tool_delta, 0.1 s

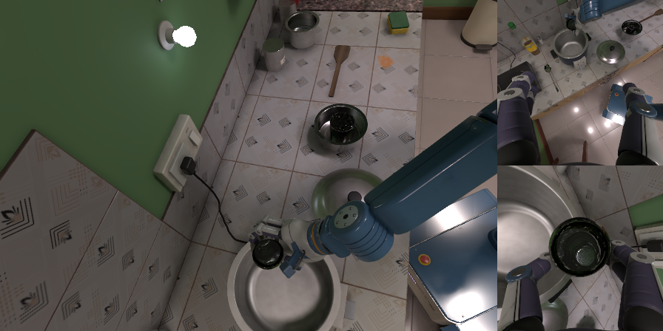R -76 631 154, -70 71 10, -54 -61 58, 52, tips 0 -35 145, 12 34 147, -12 35 146. L 292 352 -132, -52 73 44, 73 11 67, 126, tips 0 75 145, 12 -74 147, -12 -74 147. Camera 871, -16 86 48, 98 18 0

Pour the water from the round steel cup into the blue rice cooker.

R502502502495502488485t500529491i500478495m500478495 L500500500500500500500
